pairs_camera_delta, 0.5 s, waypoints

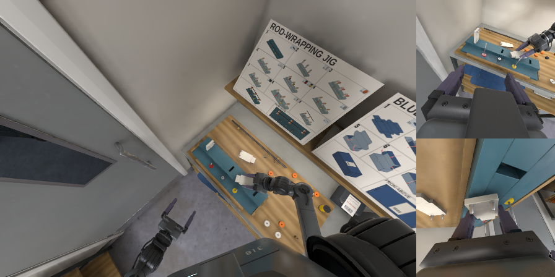R 219 243 852, -59 12 79, -28 89 -35, 53. L -111 319 686, 47 -57 68, 86 48 -18, 94. Base. Camera 956, 0 -36 -93

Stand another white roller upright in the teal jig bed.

R: position x=-5 y=-17 z=-31 rotation rx=+16.7 ry=-1.0 rz=-17.6 grip=-11 | L: position x=+0 y=+0 z=-1 | base forward=+0 left=+0 turn_left=+0.0
